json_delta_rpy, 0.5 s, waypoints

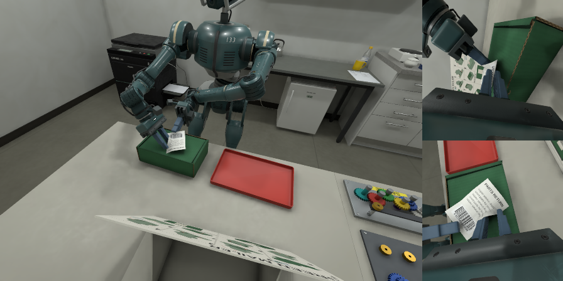R 577 -56 892, 4 58 -81, 100 -4 1, 20. L 497 -58 899, 95 -1 -30, -30 3 -95, 6. Base. Camera 1085 251 1387, -75 -19 -63, -29 95 6

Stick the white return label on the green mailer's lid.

{"right": {"position": {"x": 0.0, "y": 1.3, "z": -5.1}, "rotation": {"roll": -0.2, "pitch": 0.5, "yaw": -0.1}, "grip": 0.18}, "left": {"position": {"x": -24.2, "y": 1.4, "z": 3.7}, "rotation": {"roll": -0.3, "pitch": 0.6, "yaw": -1.1}, "grip": 0.12}}
